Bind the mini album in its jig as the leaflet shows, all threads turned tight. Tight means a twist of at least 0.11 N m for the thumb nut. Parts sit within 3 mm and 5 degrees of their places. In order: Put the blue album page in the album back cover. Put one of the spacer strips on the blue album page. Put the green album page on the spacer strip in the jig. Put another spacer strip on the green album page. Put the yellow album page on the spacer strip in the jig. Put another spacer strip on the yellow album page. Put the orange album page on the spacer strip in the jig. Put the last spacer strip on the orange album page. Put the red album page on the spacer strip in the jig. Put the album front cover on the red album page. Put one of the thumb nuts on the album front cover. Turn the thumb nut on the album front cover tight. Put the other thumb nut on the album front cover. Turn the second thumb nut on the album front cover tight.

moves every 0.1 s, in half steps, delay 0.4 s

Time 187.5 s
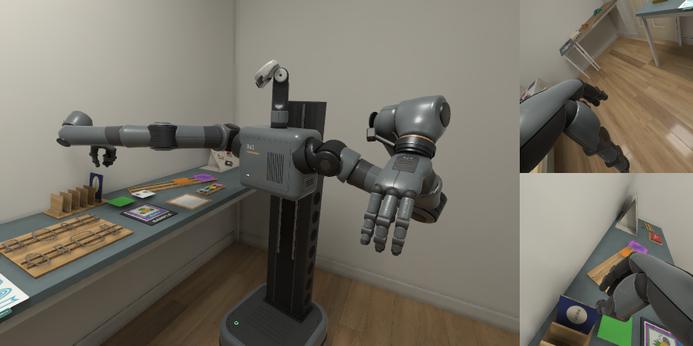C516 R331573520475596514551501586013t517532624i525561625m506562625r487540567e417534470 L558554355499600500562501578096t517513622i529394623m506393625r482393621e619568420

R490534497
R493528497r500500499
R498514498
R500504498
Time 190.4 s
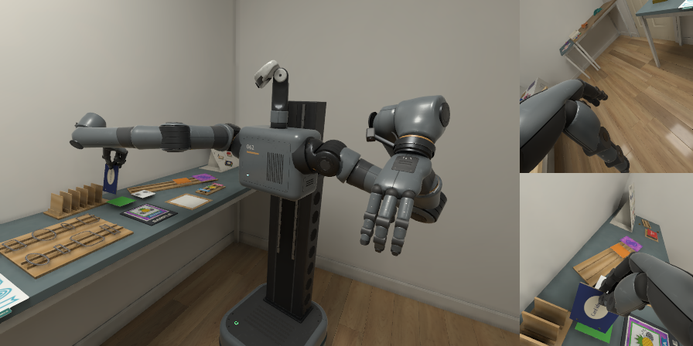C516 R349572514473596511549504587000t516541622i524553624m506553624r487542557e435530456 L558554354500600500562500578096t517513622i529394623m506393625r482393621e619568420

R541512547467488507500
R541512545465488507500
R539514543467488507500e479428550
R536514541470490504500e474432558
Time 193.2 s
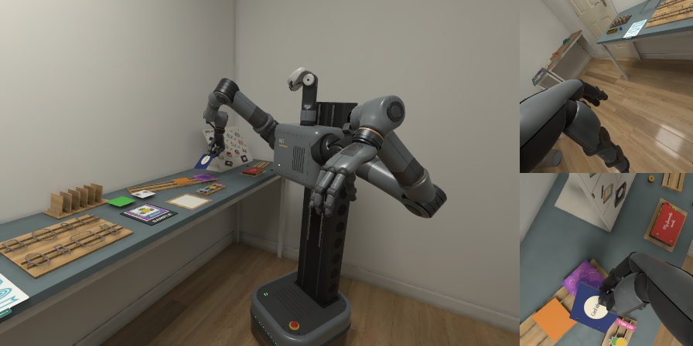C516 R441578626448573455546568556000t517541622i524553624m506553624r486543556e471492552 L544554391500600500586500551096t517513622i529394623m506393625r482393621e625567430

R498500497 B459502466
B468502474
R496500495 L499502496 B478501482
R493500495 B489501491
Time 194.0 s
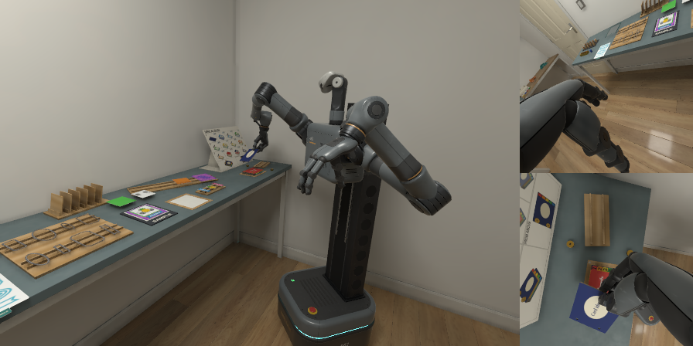C516 R495578666439572467557569545000t517541622i524553624m506553624r486543556e507492587 L545553414499600500595501531096t517513622i529394623m506393625r482393621e632567434

hold
hold
hold
hold
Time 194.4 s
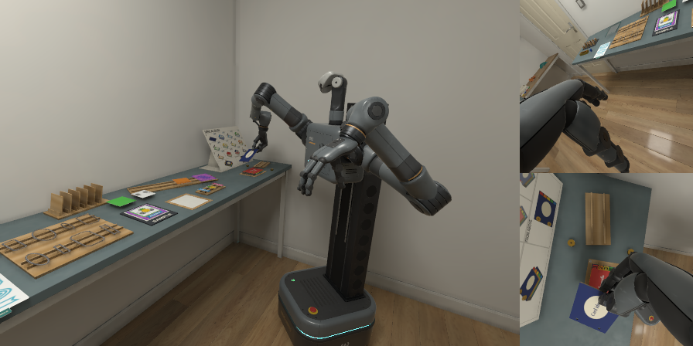C516 R493578665440573467557568545000t517541622i524553624m506553624r486543556e507492586 L545554413500600500595500531096t517513622i529394623m506393625r482393621e632567434

hold
R504502502499500501500
R518510502494496505500
R535520506489492512500
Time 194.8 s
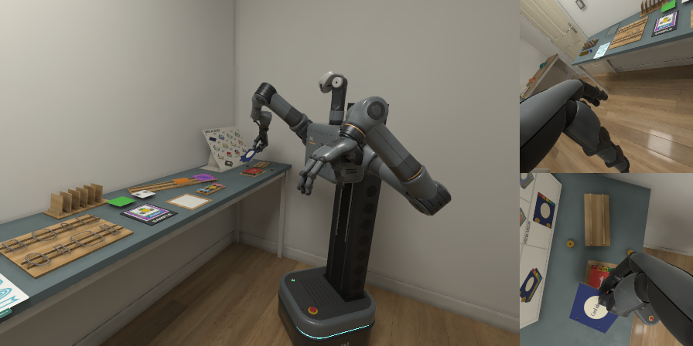C516 R494578665440573467558568545000t517541622i524553624m506553624r486543556e507492587 L544554413499600500595500531096t517513622i529394623m506393625r482393621e631567434

R552530510485490519500
R560538510482488522500
R567542509480486523500e535480622
R569544508480486523500e543492631
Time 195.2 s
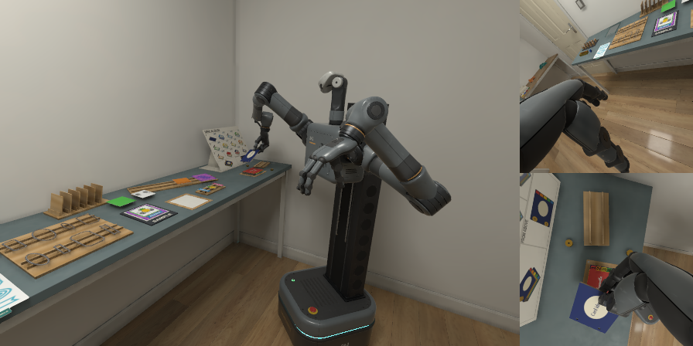C516 R496579665438570464555571544000t517541622i524553624m506553624r486543556e507491589 L544554413500600500595500531096t517513622i529394623m506393625r482393621e631567434

R566542508479486522500e542508624
R561538507481486520500e542522613
R552536507485488519500
R542536505488492514500
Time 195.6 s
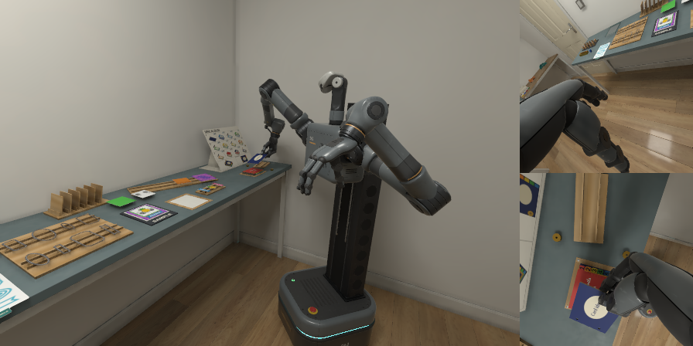C516 R509587667432553449538585538000t517541622i524553624m506553624r486543556e513486611 L544554414499600500595500531096t517513622i529394623m506393625r482393621e631568434

R527536503492496510500
R511536501
R503522500500498500500
R500508500
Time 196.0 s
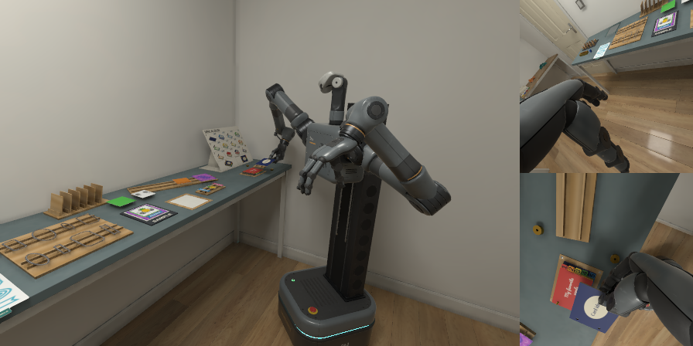C516 R521594668431535437521594528000t517541622i524553624m506553624r486543556e522490635 L544553414499600500595501531096t517513622i529394623m506393625r482393621e631568434

hold
Rt508534481
R496498501
R472500501501502499500
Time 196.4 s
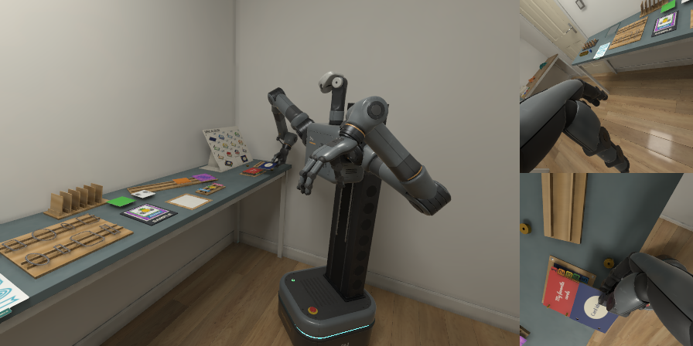C516 R524600668431531435518595527000t517541622i524553624m506553624r486543556e525495644 L544553414499600500595501531096t517513622i529394623m506393625r482393621e631568434

R445500501504502499500
R429500502506502497500
R425500500507502496500
R432502502507502496500e487490474
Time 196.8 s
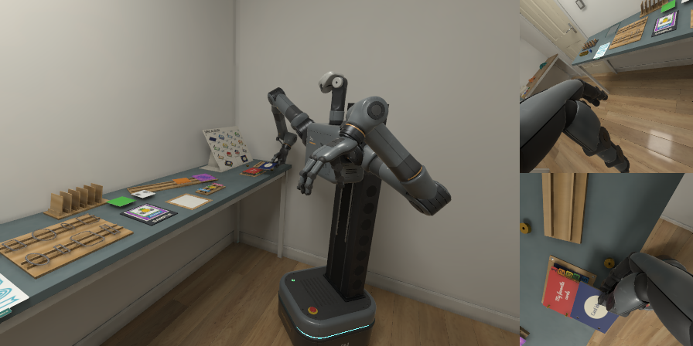C516 R523600668431532435518595527000t517541623i524553624m506552624r486543556e525495644 L544553414499600500595501531096t517513622i529394623m506393625r482393621e631568434

R445502501e491492481
R460504501503500497500e492498491
R474508501e494502497
R487508501e497504503
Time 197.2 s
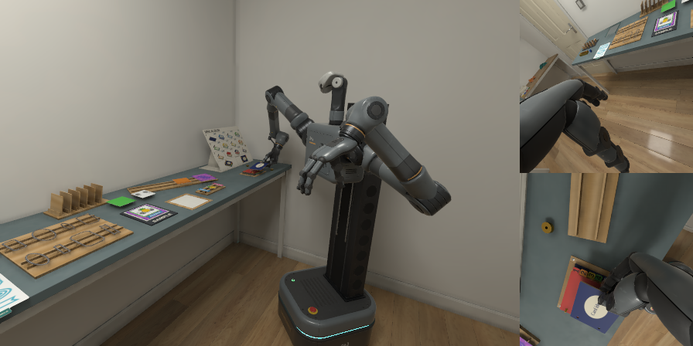C516 R508601669431536437521593531000t518541623i524553624m506552624r486543556e521492638 L544554413499600500595501531096t517513622i529394623m506393625r482393621e631568434

R497508500e498504504
R500506500
R501506499
R500506500
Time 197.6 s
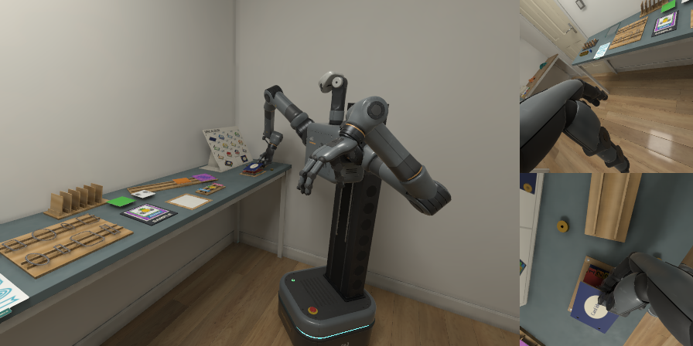C516 R500602669431538438522592532000t518541623i524553624m506552624r486543556e520492636 L544554414499600500595501531096t517513622i529394623m506393625r482393621e631567434

R500506500
R500504500
R500504500
hold
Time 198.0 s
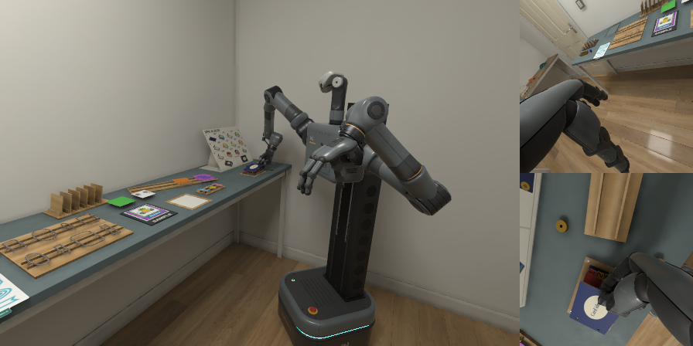C516 R500603669431538438522592532000t518541623i524553624m506552624r486543556e520492637 L544554414499600500595501531096t517513622i529394623m506393625r482393621e631567434

R500500500
hold
hold
R500498500t503519492i499489495m500491495
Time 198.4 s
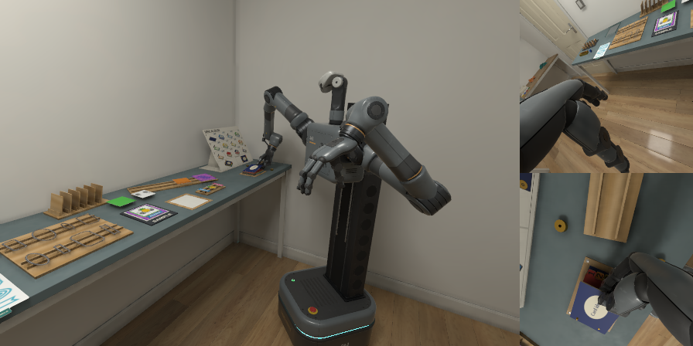C516 R500604669431538438522592532000t518541623i524553624m506552624r486543556e520493637 L544554413499600500595501531096t517513622i529394623m506393625r482393621e631567434

R499498499502500496500t499500500i500499500m500499500
R497494500503500489500t500499500i500501500m500501500
R496492501507500483500t500499500i500502500m500502500
R494488503508500479500t501499499i500502499m500502499
R494488503510500478500t500498499i500502499m500502499
R498492510514496477500t500492500i501508500m500509500r500498504
